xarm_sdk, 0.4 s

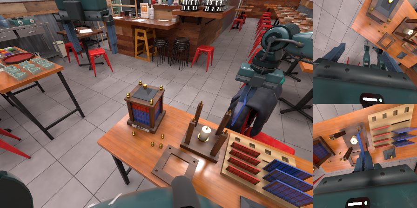R 531 -242 339, 0 0 -100, -38 -93 0, 5. L 476 263 510, 0 0 -100, 0 -100 0, 110. Base. Camera 112 14 642, 74 13 -66, 17 -99 0
right.set_servo_cartesian([530.9, -242.3, 339.1, 179.8, -0.1, -22.2])
right.set_gripper_position(38)
left.set_servo_cartesian([476.4, 263.0, 510.1, 180.0, 0.0, 0.0])
left.set_gripper_position(850)
base.move(0.0, 0.0, 0.0)

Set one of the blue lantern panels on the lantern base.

right.set_servo_cartesian([533.7, -233.1, 332.3, 180.2, 0.1, -19.3])
right.set_gripper_position(0)
base.move(-0.2, -0.1, 0.0)
